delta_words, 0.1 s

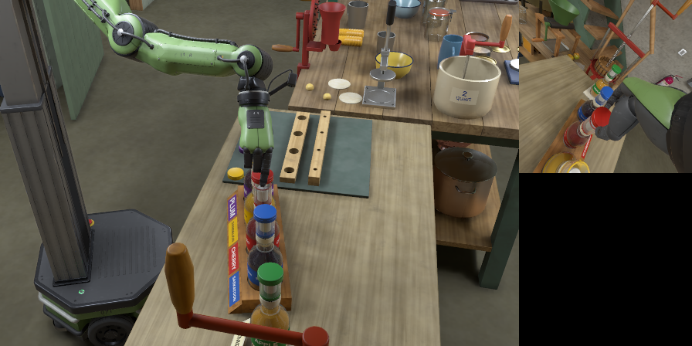R 2 684 933, 0 100 0, 4 0 -100, 25, tips 14 19 124, 15 74 125, 6 45 63, -10 43 56. Base. Camera 941, 0 59 81, 100 1 0

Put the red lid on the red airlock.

R right 1 down 2 tipaway 0 close 15t501515497i502486497m500500500r500500500
